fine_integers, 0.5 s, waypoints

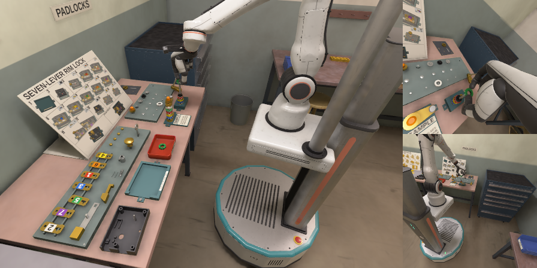R 574 -5 960, 0 0 -100, 70 -71 0, 10, tips 25 45 155, 25 89 156, 9 64 89, -14 61 80, -31 60 72. Base. Camera 148 850 1443, 26 -72 -65, -93 -36 3
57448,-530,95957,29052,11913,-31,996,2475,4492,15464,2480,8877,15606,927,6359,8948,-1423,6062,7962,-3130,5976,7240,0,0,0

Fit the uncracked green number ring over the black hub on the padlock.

57415,-581,92388,29051,11917,-26,0,2529,4897,15315,2579,8511,15483,930,6362,8940,-1484,6052,8001,-3071,5974,7240,1,-2,0
